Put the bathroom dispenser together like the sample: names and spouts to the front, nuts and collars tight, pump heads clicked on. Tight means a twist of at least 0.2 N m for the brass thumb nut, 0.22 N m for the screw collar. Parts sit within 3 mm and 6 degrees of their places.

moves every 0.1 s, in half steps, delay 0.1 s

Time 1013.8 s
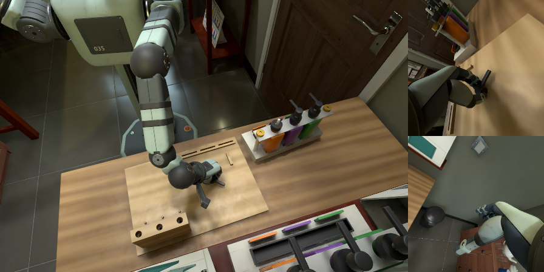C558 R345570322500600500477500403081t513490603i518589604m503590605r489590602e329537406 L503677321500600499428499430016t513475604i520447605m505446605r492466552e468587359

Lm500505499r500500498
Lt501490498i499506499r500500498
L503500503m500505498r500500498
L506502502t501489497r500499498
hold
Lt501488496i500506498m500505498r500499499
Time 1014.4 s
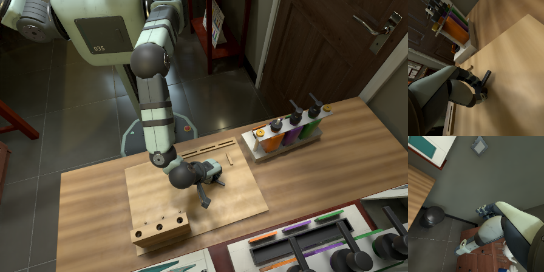C558 R345570323500600500477500403081t513490603i518589604m503590605r489590602e329537406 L504677321500600499428499430015t513475604i519448606m505447605r492465548e469587359

Lt501487496m500506498r500499499
hold
Lr500499499
hold
hold
L502482505500504500500e504494500
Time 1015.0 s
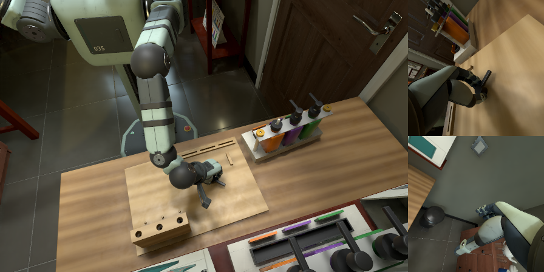C558 R345570322500600500477500403081t513490603i518589604m503590605r489590602e329537406 L504677321500600499428499430015t513475604i520448605m505447605r492464547e469587359

L506462507500510500500
L515450510500530500500
L526452516500550500500
L529454520500562500500
L530456522500566500500
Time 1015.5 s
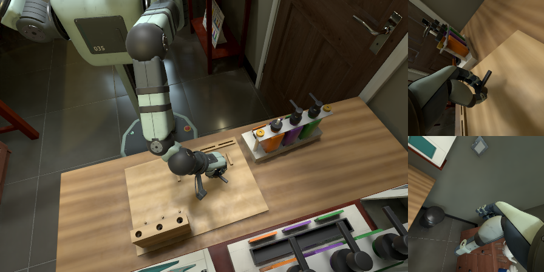C558 R345570323500600500477500403081t513490603i518589604m503590605r489590602e329537406 L508666323500600500410500456015t512475604i521448605m505447605r492464547e469571363

L533458521500566500500
L533460519498566499500
L533460519498566499500
L531460520500566500500e507446537
L531460520500566500500e515450538
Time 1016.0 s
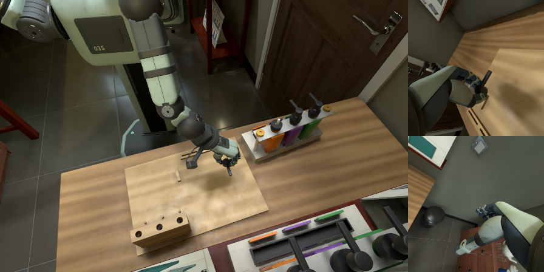C558 R345570322500600500477500403081t513490603i518589604m503590605r489590602e329537406 L516656328500600499401500515015t512475604i521448605m505447605r492464547e470554372

L531460520500564500500e528450539
L531460519500564500500e543452540
L533462519500566500500e552456544
L533462521499568502500e555460547
L533460521499566502500
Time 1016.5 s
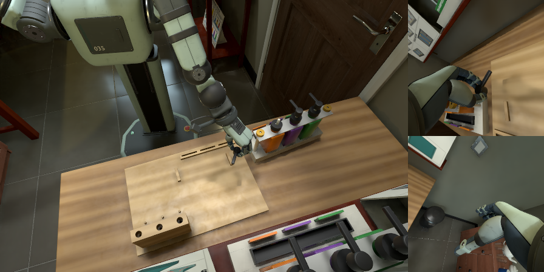C558 R345570322500600500477500403081t513490603i518589604m503590605r489590602e329537406 L524646333500600499427501568015t512475604i521448605m505447605r492464547e481541383

L531460520500566500500
L531464520500566500500
L531472520500568500500
L531480519500568500500
L531484519501568498500
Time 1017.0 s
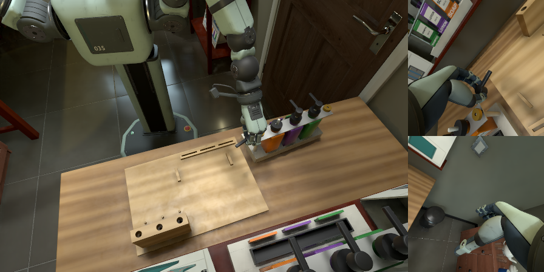C558 R345570323500600500477500403081t513490603i518589604m503590605r489590602e329537406 L532638338500600499477501597015t512475604i521448605m505447605r492464547e501537398

L531484520501568498500t502487496
L531482520500566500500
L531484520500566500500
L531484520500566500500
L529484520500566500500
